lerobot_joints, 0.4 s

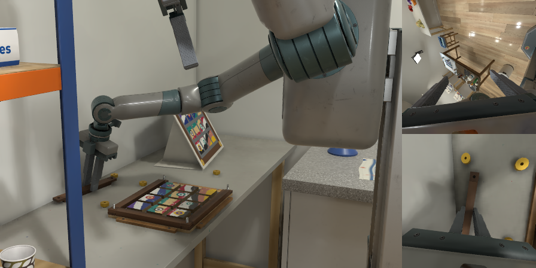R joints 56 33 -63 69 49 -75 -40, 765 -330 24, 26 -8 -96, -91 30 -27, 24. L joints 157 16 -134 132 150 -99 75, 273 261 519, -41 65 -64, -1 -70 -71, 128. Torso joints 876. Base. Camera 35 999 539, 26 -94 -23, -96 -27 1
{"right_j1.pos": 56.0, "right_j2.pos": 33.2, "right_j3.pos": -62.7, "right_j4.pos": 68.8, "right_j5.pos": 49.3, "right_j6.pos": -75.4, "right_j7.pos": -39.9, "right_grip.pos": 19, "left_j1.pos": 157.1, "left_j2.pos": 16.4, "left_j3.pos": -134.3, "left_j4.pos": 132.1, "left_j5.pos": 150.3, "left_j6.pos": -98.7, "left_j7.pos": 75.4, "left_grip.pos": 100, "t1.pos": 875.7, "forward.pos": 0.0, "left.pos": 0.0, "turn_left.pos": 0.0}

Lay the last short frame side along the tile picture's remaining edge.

{"right_j1.pos": 56.4, "right_j2.pos": 34.6, "right_j3.pos": -62.4, "right_j4.pos": 72.3, "right_j5.pos": 49.7, "right_j6.pos": -77.4, "right_j7.pos": -38.9, "right_grip.pos": 0, "left_j1.pos": 157.1, "left_j2.pos": 16.3, "left_j3.pos": -134.3, "left_j4.pos": 132.2, "left_j5.pos": 150.3, "left_j6.pos": -98.7, "left_j7.pos": 75.4, "left_grip.pos": 100, "t1.pos": 875.7, "forward.pos": 0.0, "left.pos": -0.1, "turn_left.pos": 0.0}
